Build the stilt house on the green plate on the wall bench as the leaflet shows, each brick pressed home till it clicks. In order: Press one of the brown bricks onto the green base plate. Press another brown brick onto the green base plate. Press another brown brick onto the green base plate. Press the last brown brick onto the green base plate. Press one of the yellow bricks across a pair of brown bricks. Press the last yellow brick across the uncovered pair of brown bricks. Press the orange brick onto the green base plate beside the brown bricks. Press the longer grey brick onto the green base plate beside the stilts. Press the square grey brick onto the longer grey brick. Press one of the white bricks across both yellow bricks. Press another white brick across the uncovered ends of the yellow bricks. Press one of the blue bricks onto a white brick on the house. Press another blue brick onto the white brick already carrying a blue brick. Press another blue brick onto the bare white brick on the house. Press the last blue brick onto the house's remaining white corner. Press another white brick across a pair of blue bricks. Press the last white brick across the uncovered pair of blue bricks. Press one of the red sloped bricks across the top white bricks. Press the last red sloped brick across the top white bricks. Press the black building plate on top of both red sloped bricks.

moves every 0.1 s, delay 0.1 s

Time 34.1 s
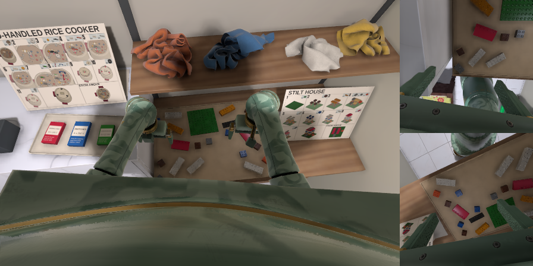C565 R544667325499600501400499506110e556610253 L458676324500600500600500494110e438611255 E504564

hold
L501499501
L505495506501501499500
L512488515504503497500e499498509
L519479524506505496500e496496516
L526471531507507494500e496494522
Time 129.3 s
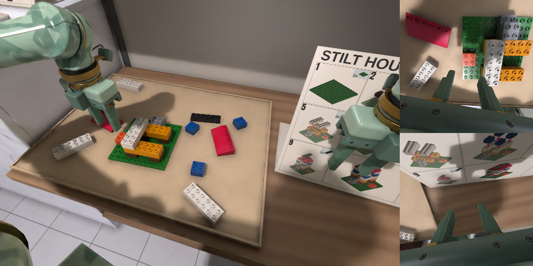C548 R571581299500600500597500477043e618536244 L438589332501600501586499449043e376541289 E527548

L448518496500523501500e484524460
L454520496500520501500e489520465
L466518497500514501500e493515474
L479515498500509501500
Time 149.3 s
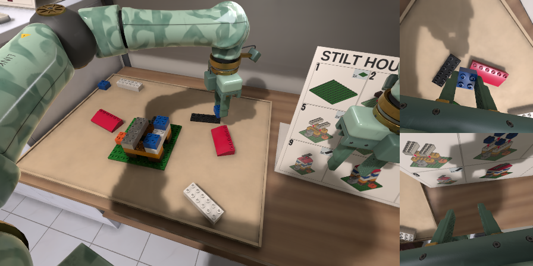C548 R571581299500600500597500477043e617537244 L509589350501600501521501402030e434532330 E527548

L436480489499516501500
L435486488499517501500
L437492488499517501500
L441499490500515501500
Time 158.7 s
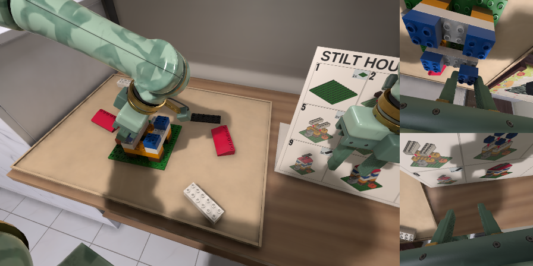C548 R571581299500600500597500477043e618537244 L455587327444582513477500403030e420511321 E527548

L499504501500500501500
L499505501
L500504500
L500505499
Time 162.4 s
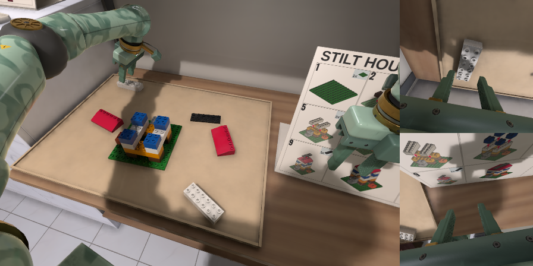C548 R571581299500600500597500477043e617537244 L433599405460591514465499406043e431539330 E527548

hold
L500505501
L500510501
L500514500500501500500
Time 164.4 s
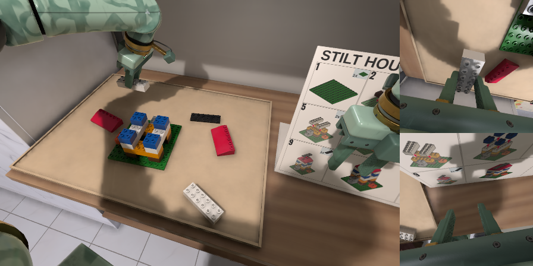C548 R571581299500600500597500477043e618536244 L451585372460591514470501405030e414523323 E527548

L529488442498496500500
L527493446498496501500
L524498452
L518502464499498500500
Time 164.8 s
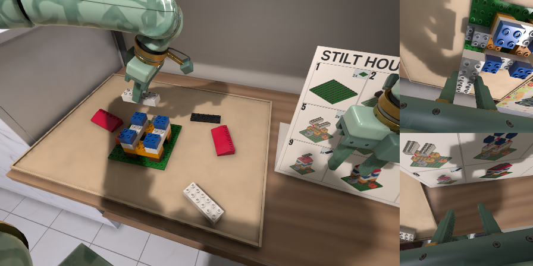C548 R571581299500600500597500477043e617536244 L463581349459590512475501403030e418515322 E527548

L511504478499498499500
L505503490
L501501496
hold
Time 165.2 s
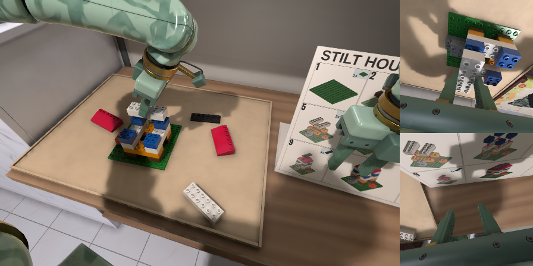C548 R571581299500600500597500477043e617536244 L467582341459591510477500403030e420514322 E527548

hold
L500502500
L500504500
L500504500
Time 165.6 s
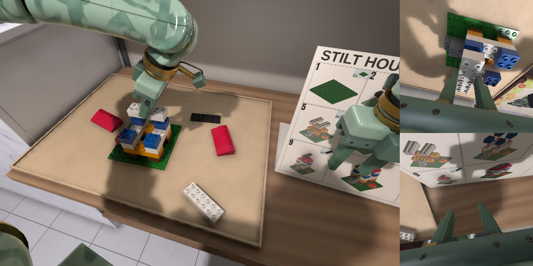C548 R571581299500600500597500477043e617536244 L467583341459591510477500403030e420514323 E527548

L500504500
L500505499
L499506499499500500500
L499510499498499499500
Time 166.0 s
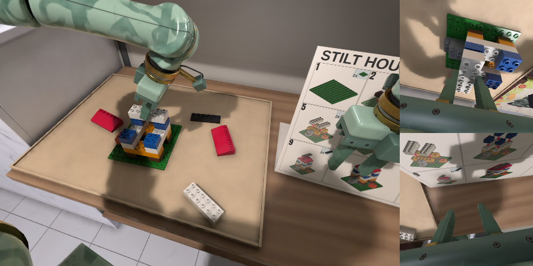C548 R571581299500600500597500477043e617536244 L467584341459590510477500403030e421515323 E527548

L499514499498499498500
L499515499
hold
hold
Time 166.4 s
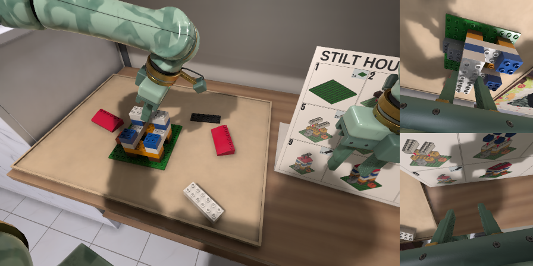C548 R571581300500600500597500477043e617537245 L467586341459591509477499403030e421516324 E527548

L499505500500499499500
L498500500500499500513
L499499500
L500498500501500499500
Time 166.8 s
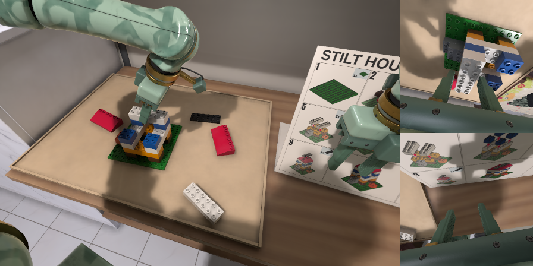C548 R571581299500600500597500477043e617536244 L467586340458590509477499403043e421516323 E527548

L500498499
L499498499
L501489498
L503479495500501499500
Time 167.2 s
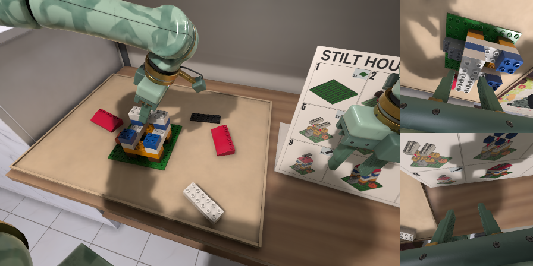C548 R571581299500600500597500477043e618536244 L467585340459591510477500403043e420516323 E527548

L509479487499505497500
L517485477498508494500
L525496466497511492500
L531506458496514490500
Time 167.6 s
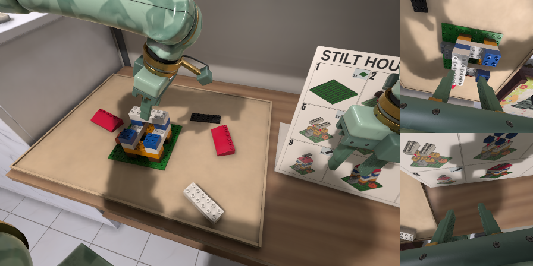C548 R571581299500600500597500477043e618536244 L472577333466593512469500405043e420511321 E527548

L534515453495515489500
L535521452494515489500
L535526452493515489500
L534528452493516489500
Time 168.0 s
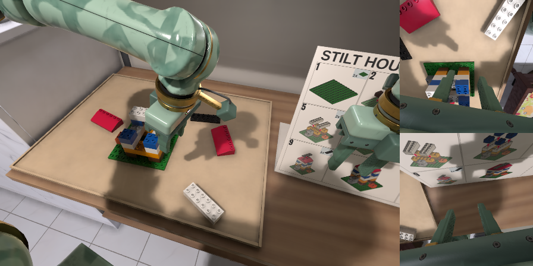C548 R571581299500600500597500477043e617536244 L487584313483598510448500414043e426514324 E527548

L532528454493515490500
L528527458493513492500
L521523469494509494500
L513518481496506496500
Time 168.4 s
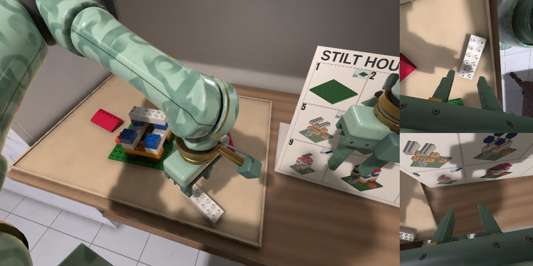C548 R571581299500600500597500477043e617536244 L501597294498600502431500428043e442526330 E527548

L506511491
hold
L500500499499500499500
hold
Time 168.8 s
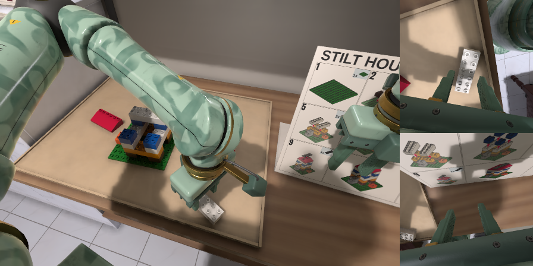C548 R571581299500600500597500477043e617536244 L502600292500600500429500430043e443529331 E527548

hold
L500505500
L500510500
L500514500
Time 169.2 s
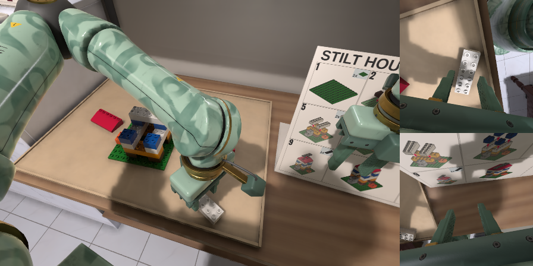C548 R571581299500600500597500477043e617536244 L503602292500600500429500430043e443531331 E527548

L500515500
L499511500
L499506500501500500460
L500502500501500500460
